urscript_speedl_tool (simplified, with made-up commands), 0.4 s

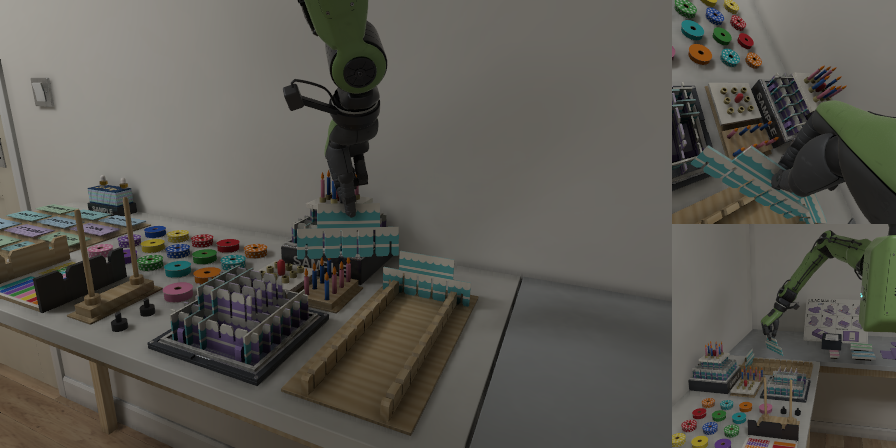R 19 178 665, 15 99 -9, -17 11 98, 0, tips 15 42 125, 16 55 126, 7 44 67, -10 41 59. Base. Camera 367, 0 29 96, 100 0 0

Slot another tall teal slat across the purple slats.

speedl(in_tool([0.126, -0.005, 0.015, -0.18, 0.00, -0.68]), a=5)
rq_move(255)
set_thumb([0.000, 0.000, 0.000])
set_index([0.000, 0.000, 0.000])
set_middle([0.000, 0.000, 0.000])
set_ring([0.000, 0.000, 0.000])
set_base([0.000, 0.000, 0.000])
